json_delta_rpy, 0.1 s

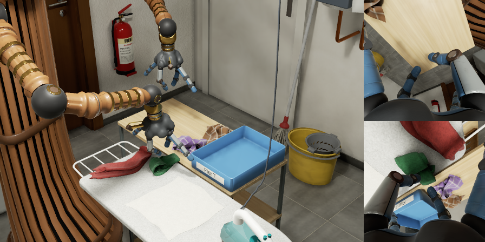R 599 51 968, -1 23 -97, 13 96 23, 30, tips 0 -25 179, 146 0 158, 0 24 179, -145 0 159. L 417 412 1049, 0 0 -100, -15 -99 0, 34, tips 0 27 179, 146 0 157, 0 -27 179, -146 0 158. Base. Camera 1538 -1377 2124, -44 74 -52, 87 50 -2

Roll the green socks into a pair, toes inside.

{"right": {"position": {"x": -0.1, "y": -1.1, "z": 0.9}, "rotation": {"roll": -0.3, "pitch": 0.1, "yaw": 0.0}}, "left": {"grip": 0.18}}
